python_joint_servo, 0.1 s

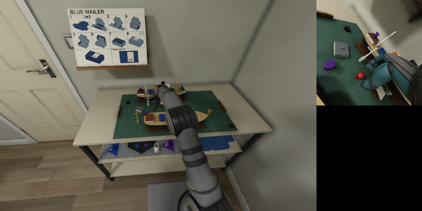R joints -18 45 -13 71 22 29 -19, 652 129 61, -1 0 -100, 97 26 -1, 39, tips 12 13 105, 18 65 105, 4 65 105. Torso joints 468. Base. Head -5 44. Camera 22 152 645, 72 -6 -69, -8 -100 0
arm.servo_j([-0.318, 0.786, -0.223, 1.240, 0.388, 0.512, -0.328])
arm.gripper.move(0.039)
arm.move_thumb(0.012, 0.013, 0.105)
arm.move_index(0.018, 0.065, 0.105)
arm.move_middle(0.004, 0.065, 0.105)
torso.move(0.468)
base.move(0.000, 0.000, 0.000)
head.move(-0.082, 0.760)

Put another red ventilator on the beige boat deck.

arm.servo_j([-0.315, 0.789, -0.216, 1.257, 0.391, 0.485, -0.337])
arm.gripper.move(0.032)
arm.move_thumb(0.012, 0.018, 0.105)
arm.move_index(0.018, 0.060, 0.105)
arm.move_middle(0.004, 0.060, 0.105)
head.move(-0.083, 0.760)
